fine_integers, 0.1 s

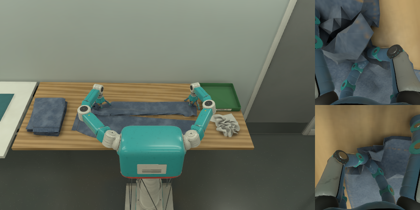R 609 -373 9, 0 -1 -100, -70 71 -1, 0, tips 0 -7 119, 79 0 120, 0 6 118, -81 0 120. L 575 426 10, 0 0 -100, 96 29 0, 0, tips 0 8 119, 84 0 117, 0 -5 117, -82 0 119. Base. Camera -1010 53 1643, 70 -5 -71, -3 -100 4
60919,-37341,914,11961,-29033,215,0,0,-719,11871,7869,0,12029,0,556,11762,-8074,0,12014,57539,42621,953,18695,25212,10,14,0,838,11902,8367,0,11731,0,-516,11725,-8246,0,11882,0,0,0

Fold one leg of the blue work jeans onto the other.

60890,-37326,559,11947,-28978,171,0,0,1474,10073,7569,0,12181,0,-2399,8989,-8463,0,11705,57511,42634,515,18712,25251,-70,0,0,-1463,10116,7820,0,12008,0,2363,9005,-8021,0,12011,16,-2,3
